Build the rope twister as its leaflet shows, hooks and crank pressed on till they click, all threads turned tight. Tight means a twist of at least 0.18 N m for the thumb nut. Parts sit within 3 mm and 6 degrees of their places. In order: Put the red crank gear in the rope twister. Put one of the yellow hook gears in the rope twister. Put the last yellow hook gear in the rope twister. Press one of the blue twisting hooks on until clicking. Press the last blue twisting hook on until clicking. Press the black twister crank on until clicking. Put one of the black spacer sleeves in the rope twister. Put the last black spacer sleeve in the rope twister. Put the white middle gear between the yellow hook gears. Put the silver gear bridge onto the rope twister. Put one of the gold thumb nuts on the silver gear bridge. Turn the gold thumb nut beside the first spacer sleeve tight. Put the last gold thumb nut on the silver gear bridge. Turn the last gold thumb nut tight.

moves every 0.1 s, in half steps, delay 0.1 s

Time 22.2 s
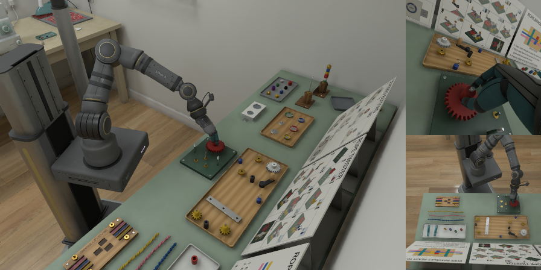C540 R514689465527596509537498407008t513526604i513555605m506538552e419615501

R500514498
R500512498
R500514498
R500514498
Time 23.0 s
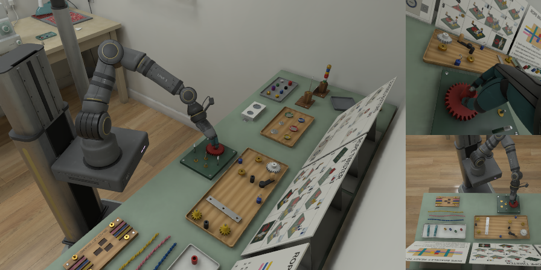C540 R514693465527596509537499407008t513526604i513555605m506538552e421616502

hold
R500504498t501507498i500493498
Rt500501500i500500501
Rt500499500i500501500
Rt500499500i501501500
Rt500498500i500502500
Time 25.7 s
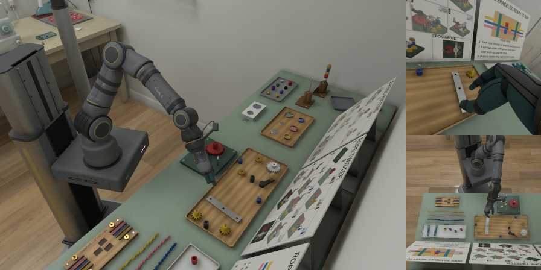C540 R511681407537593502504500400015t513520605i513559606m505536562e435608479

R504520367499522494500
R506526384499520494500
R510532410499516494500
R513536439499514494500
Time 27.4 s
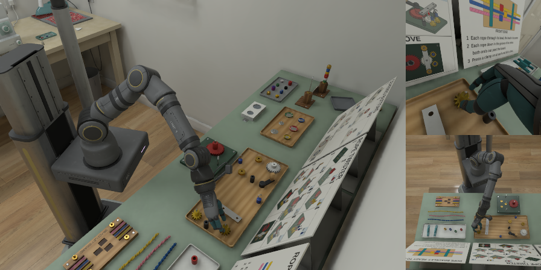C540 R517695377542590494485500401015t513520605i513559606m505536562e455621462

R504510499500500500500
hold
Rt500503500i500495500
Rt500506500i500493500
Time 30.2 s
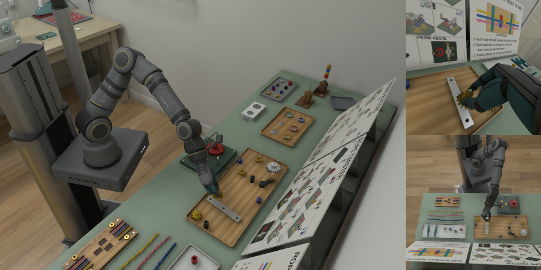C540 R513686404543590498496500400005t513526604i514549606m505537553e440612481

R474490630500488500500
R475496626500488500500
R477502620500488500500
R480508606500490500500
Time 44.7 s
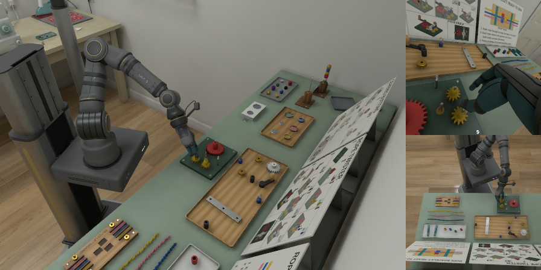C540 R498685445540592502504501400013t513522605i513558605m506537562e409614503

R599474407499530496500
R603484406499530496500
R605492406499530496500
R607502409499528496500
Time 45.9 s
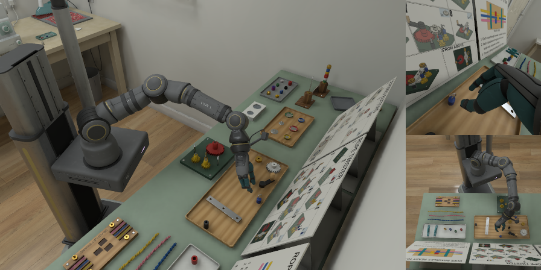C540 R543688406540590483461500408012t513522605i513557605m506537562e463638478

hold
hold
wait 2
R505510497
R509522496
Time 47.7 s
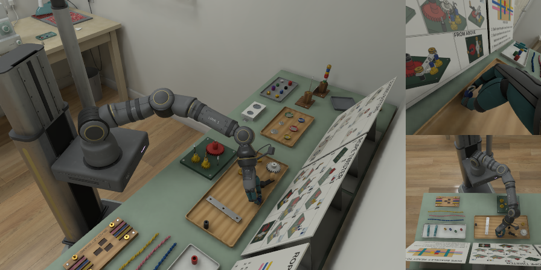C540 R549700404541590483461500408006t513526605i513553605m506537562e468648471

Rt500504499i500496499
Rt500508497i501492497m500500498
Rt501511496i502489496m500500497
hold
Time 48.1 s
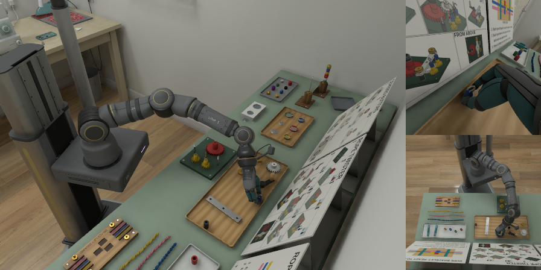C540 R549700404541590483461500408004t513527605i513552605m506537561e468648471

Rt501511497i502489497m500500497
hold
Rm500500497
hold
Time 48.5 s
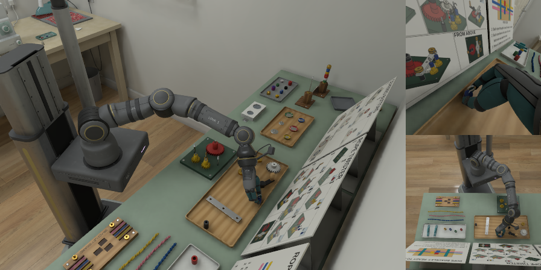C540 R549700404541590483461500408004t513528604i513551605m506537558e468648471

hold
R498482501m500500498
R493464504500496500500
R476448521500490500500
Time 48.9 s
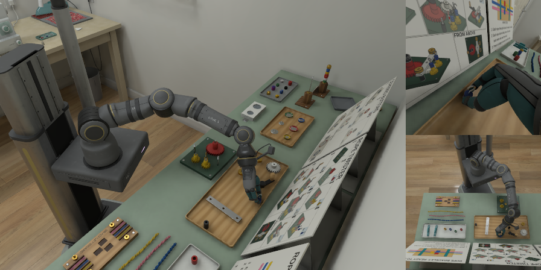C540 R549699404541590483461500408004t513528604i513551606m506537555e468648471

R456442539500482500500m500501498
R431444561500476500500
R414450574500472500500
R403458583500470500500
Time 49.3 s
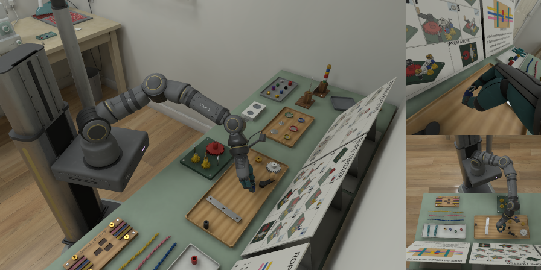C540 R542690411543589487470500405004t513528604i513551606m506538553e462638480

R399464584500470502500
R398470588500470502500
R398474588500470502500
R400480587500470502500
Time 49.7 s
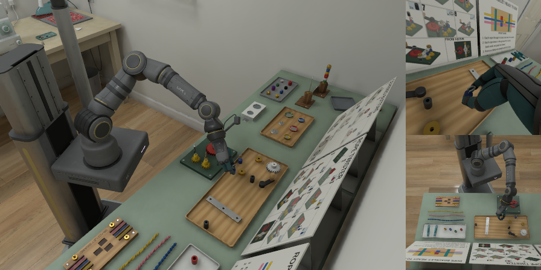C540 R526684425545589494487500401004t513528604i513551606m506538553e445623493

R405488584501470502500
R416498574501472502500
R427506562501476502500
R448516545500480500500
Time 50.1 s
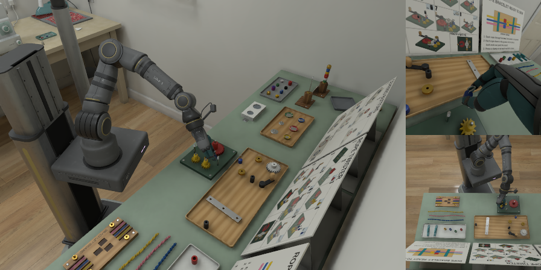C540 R510682438545589502503500400004t513528604i513551606m506538553e424614499

R466522529500486500500
R485520513
hold
hold
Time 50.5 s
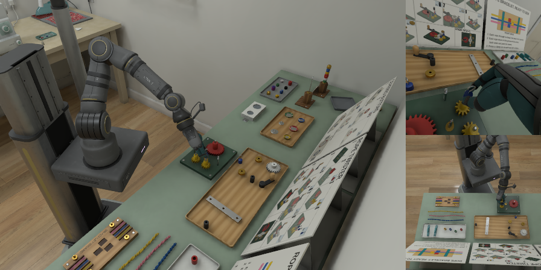C540 R505685443545589505511500401004t513528604i513551606m506538553e415612500

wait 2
R500502498
R502506499
R502510499
R502514499t502511496
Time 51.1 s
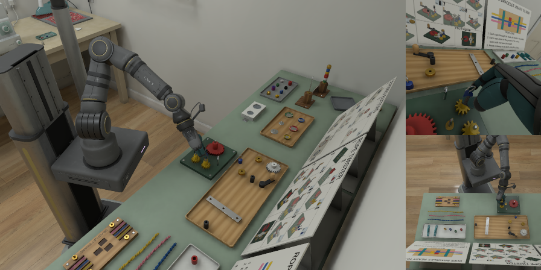C540 R505686443545589505511500401004t513528604i513551606m506538553e415612500

R500514500
R500516498
R500512498
hold
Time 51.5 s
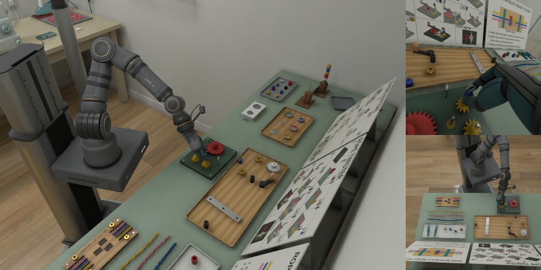C540 R505688444545589505511500401004t514528604i513551606m506538553e417613500

hold
hold
Rt501514496i502486495
R500502498t502523491i504477489m500500501
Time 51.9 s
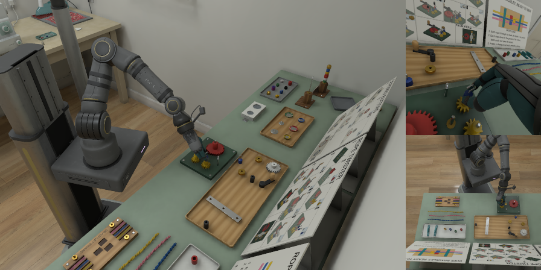C540 R505689444545589505511500401004t514528604i513551606m506538553e417613501

R500506498t503529487i505472485
R500510498t503529486
R500514498i506472485m500500499
R500516498
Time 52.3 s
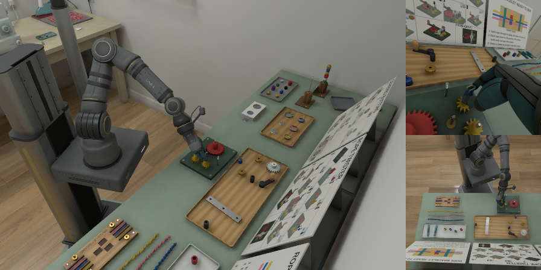C540 R505689444545589505511500401003t514529604i514550605m506538554e417613501

R500518498
R500520498
hold
R500518498
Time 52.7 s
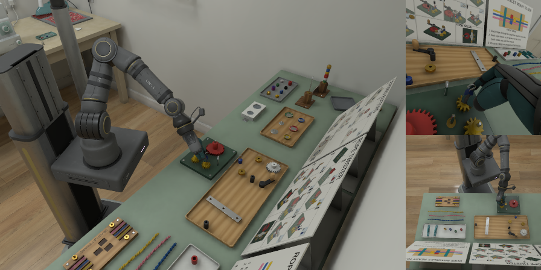C540 R505691444545589505511500401003t515529604i513550605m506538553e418614501

hold
hold
hold
R498502500t499520491i504479490
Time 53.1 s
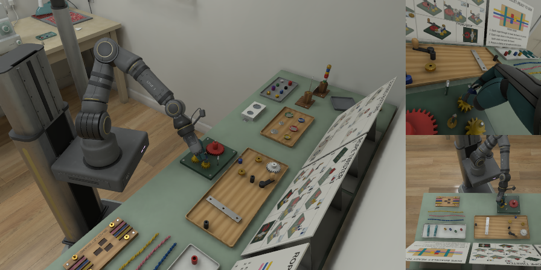C540 R505692443545589505511500401000t517531603i513549604m506538553e419614501

R498498500t499507498i501493498
R498496500t500499500i500501500
Rt500499500
Rt500499500i500501500
Rt500498500i500501500
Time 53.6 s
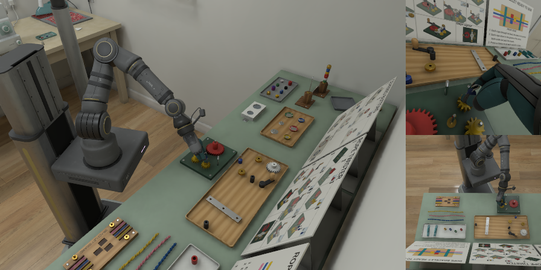C540 R505691444545589505511500401003t517529604i513551605m506538553e418614501

Rt499494500i500505500m500500501
Rt497492500i499506500m500500502
Rt497495500m500498506
Rt497497500i500502500m500499507
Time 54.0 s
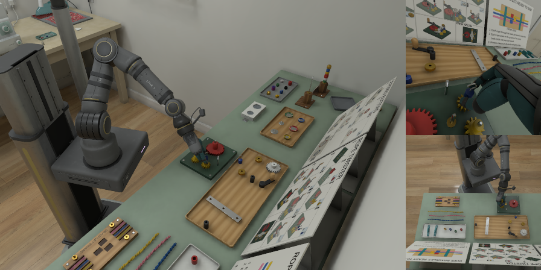C540 R505691444545589505511500401012t515522604i513557605m506538554e418614501

Rm499499506
R499498498m500500502
R490486498m500500502
R480470497
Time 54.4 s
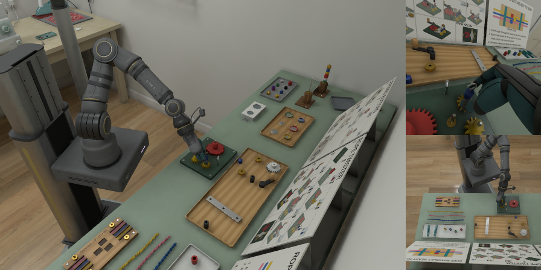C540 R505691444545589505511500401013t513521604i513558605m505536560e418614501

R482444500500508500500
R495424505500516502500t500499500i500501500m500501501
R521424513500530502500
R546436522500538502500
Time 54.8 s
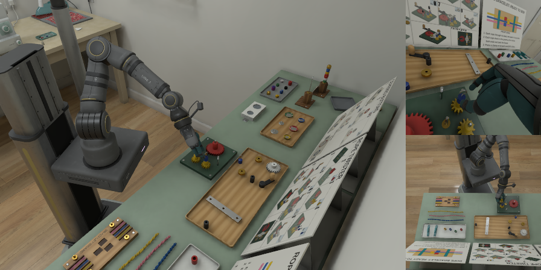C540 R502682444545589503506500400014t513521604i513558605m506536562e413613501

R568460527501546502500
R581480530501548502500
R587500530501548502500
R592514529501548502500
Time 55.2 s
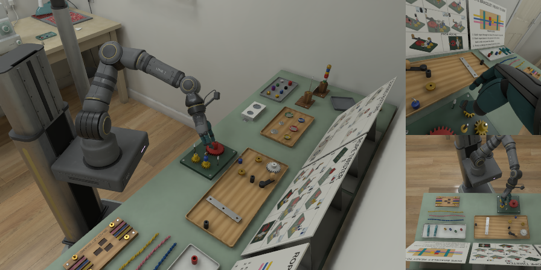C540 R513675448543590492481500402015t513520604i513559605m506537562e421620506

R592530527501548502500
R593546525501546502500
R580560518501540502500
R565566512502532500500
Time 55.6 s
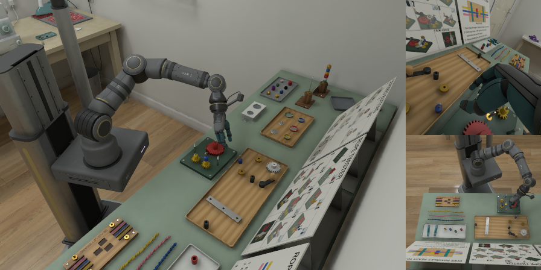C540 R527680452538591481456500410015t513520604i513559605m506537562e441632505

R545562503502520500500
R527552498
R513532497
hold
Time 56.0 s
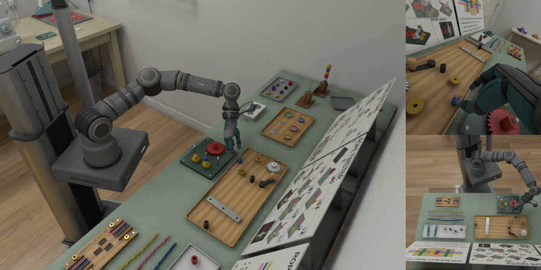C540 R535690453534591477445500416015t513520604i513559605m506537562e453643499

R502504499500500498500
hold
hold
hold
R503510495
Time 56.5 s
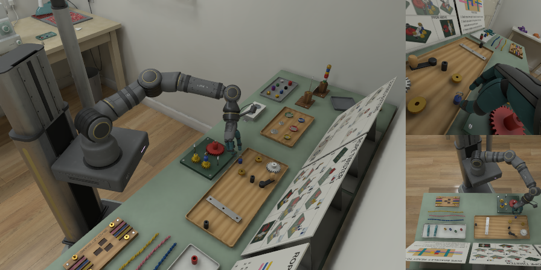C540 R535691453535591477445500416015t513520604i513559605m506537562e454644499

R506522491
R511536488
R515542487
R515540487
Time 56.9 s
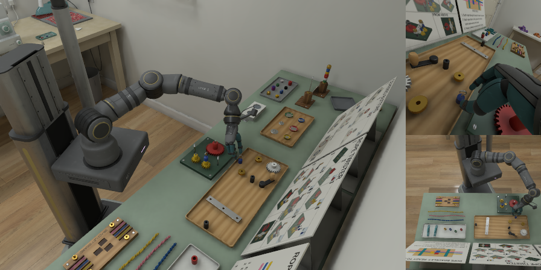C540 R536695452535591477445500416015t513520604i513559605m506537562e455645498

R513534489
hold
R503510497
hold
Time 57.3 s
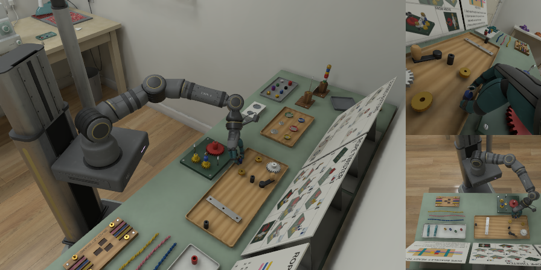C540 R538700451535591477445500416015t513520604i513559605m506537562e457649496

Rt500502500i500498500
Rt500504500i500496500
hold
Rt500503500i500496500
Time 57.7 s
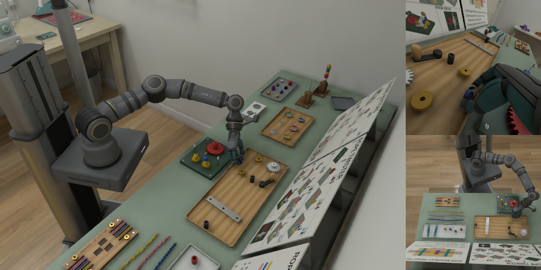C540 R538701451535591477445500416012t513523604i513556605m506537562e457649496

Rt500503500i500496500
Ri500496500
Rt499503500i500496500
Rt499503500
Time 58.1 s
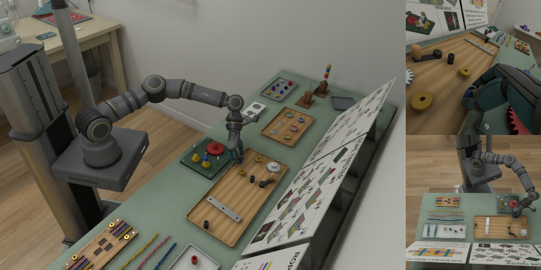C540 R538701451535591477445500416007t513525604i513552605m506537562e457649496

Rt500502499i500497499
Rt501506498i501493497m500500498
Rt501509497i502490496m500500497
hold
Rt501510497m500500497
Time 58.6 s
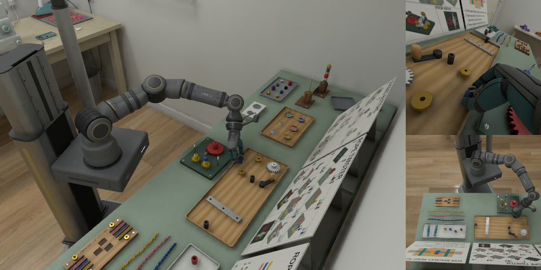C540 R538701451535591477445500416005t513526604i513550605m506537561e457649496

Ri501492498
Rm500500497
hold
hold
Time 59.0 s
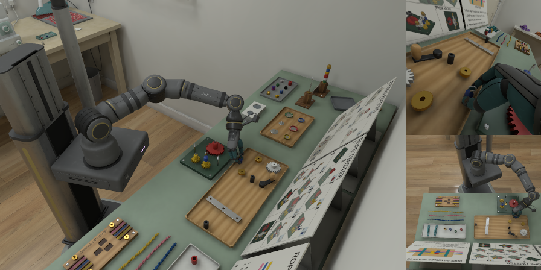C540 R538701451535591477445500416004t513527604i513550605m506537557e457649496

R499480498i501491497m500500498
R497458497500498500500
R482428498500492500500
R464410497500482500500m500500498
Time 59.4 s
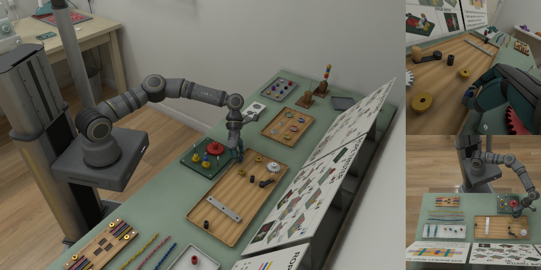C540 R538698451535591477445500416004t513527604i513550605m506537555e457648496

R433402498500470500500e412416555
R404408497500462500500
R381426498500456500500
R369448497500452500500
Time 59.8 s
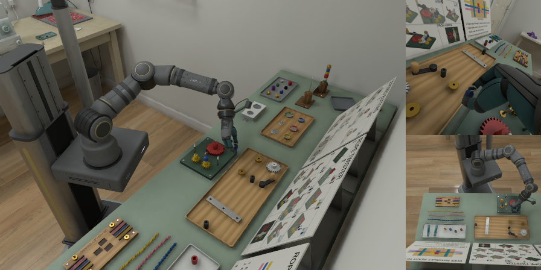C540 R530684451538591482457501410004t513527604i513550605m506537553e445636503

R363476497500450502500
R365498496498450501500
R382524496498456501500
R404542497500462502500
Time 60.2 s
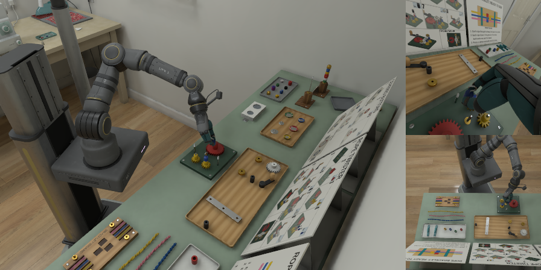C540 R509677451542590494483501401004t513527604i513550605m506537553e419621507

R437550497500474502500
R466548498500484502500
R486534499500492500500
hold
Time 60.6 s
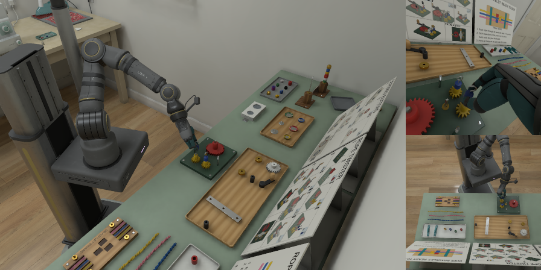C540 R496684451542591501501500400004t513527604i513550605m506537553e406617506

hold
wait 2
R500502498
R501506496
R501510496
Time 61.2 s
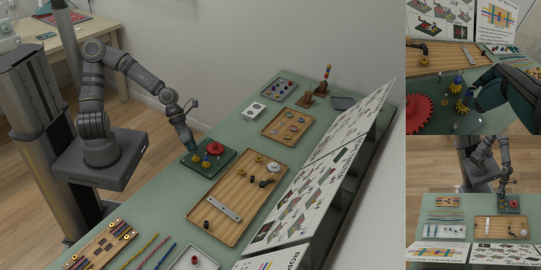C540 R496686451543590501503500400004t513527604i513550605m506537553e406617506

R503512497
R502514499
R500514498
R500512498
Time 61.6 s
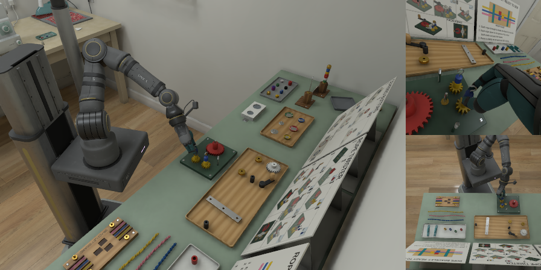C540 R496688451543591501503500400004t513527604i513550605m506537553e407617506

hold
R500504498
hold
hold
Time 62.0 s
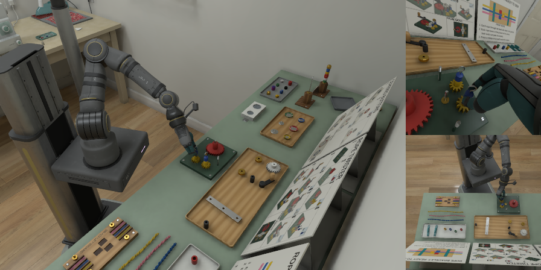C540 R496690451543591501503500400004t513527604i513550605m506537553e407617507

Rt502516495i503484494
Rt503525489i505475487
R500504498t503527488i505473486
R500510498t503527487i505473485m500501500
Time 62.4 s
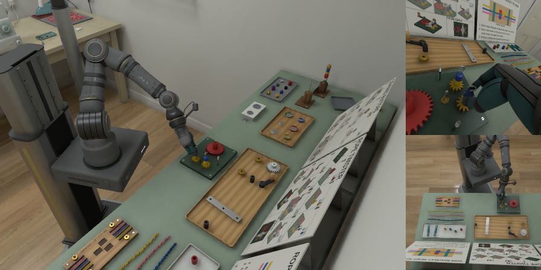C540 R496690451543591501503500400003t513528604i514550605m506537553e407617507

R500514498
R500516498
R500516498500500500500
R500518498
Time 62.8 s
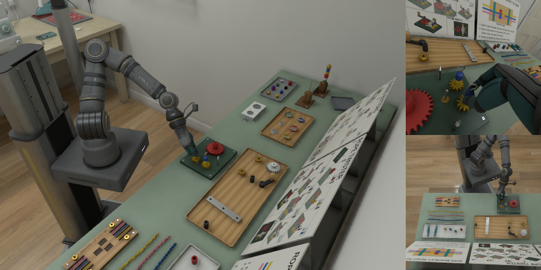C540 R496691451543590501503500400002t514529603i514549605m506538553e408618507

hold
R500516500
hold
hold
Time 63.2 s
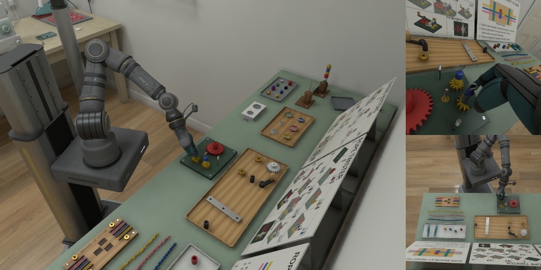C540 R496691451544590501503500400003t514528603i514549604m506538553e408618507

hold
R502512499
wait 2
R502504499t501514495i502486494
R502498499t500501500i500500501
R502496500t500499500i500501500
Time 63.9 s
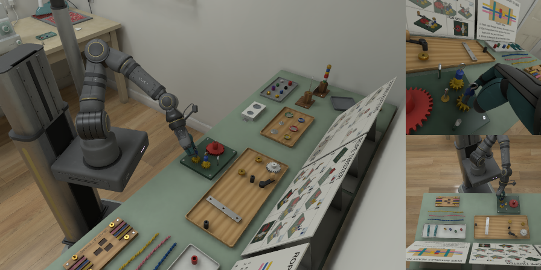C540 R496692451543590501503500400003t514528603i514549605m506538553e408618507

Rt500499500i500501500
Rt500498499i500501499
R500500498t500498500i500502500
Rt500496500i500503500
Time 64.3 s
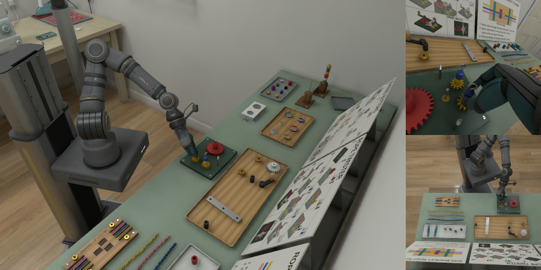C540 R496691451543590501503500400007t514525603i514552605m506538553e408618507

Rt500498500
Rt500498500i500503500m500499504
Rt499498501i499502500m500500505
Ri499502500m499500505e501514513
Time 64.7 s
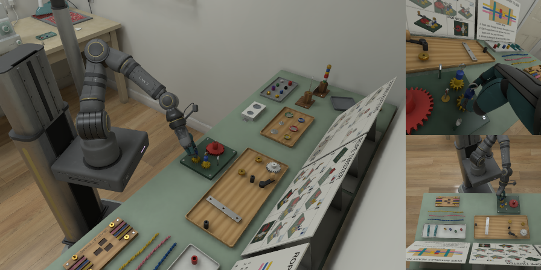C540 R496691451543590501503500400011t514523603i514555605m506537555e408618507

Rm499500505e500530527
Rm500499503e500548541
Ri500501500m500499503e501560546
Re501568546
